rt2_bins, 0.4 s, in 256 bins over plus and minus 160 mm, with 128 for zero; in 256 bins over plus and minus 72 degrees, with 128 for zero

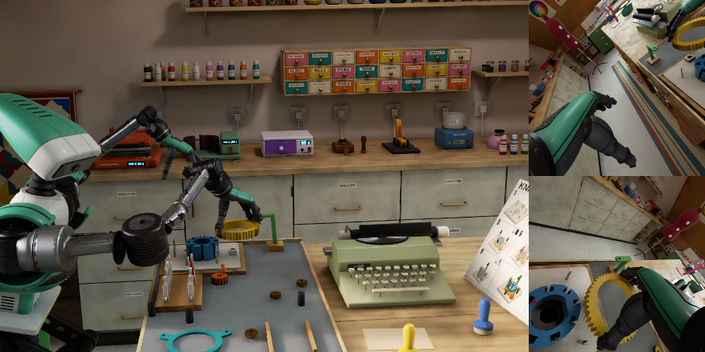R 577 115 120, 4 3 -100, 73 69 4, 96, tips 15 -19 119, 21 113 120, 4 113 123, -12 109 121, -28 103 103. L 418 430 200, 0 -1 -100, -100 0 0, 96, tips 15 12 123, 21 -106 124, 4 -106 125, -13 -107 122, -28 -104 102. Base. Camera 527 -1713 701, 7 97 -23, 100 -8 -2

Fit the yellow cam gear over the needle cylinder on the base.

0 60 147 122 128 128 118 0 128 128 128 128 128 128 128 128 128 128 128 128 128 128 128 128 128 128 128 128 128 0 128 128 128 128 128 128 128 128 128 128 128 128 128 128 128 128 128 128
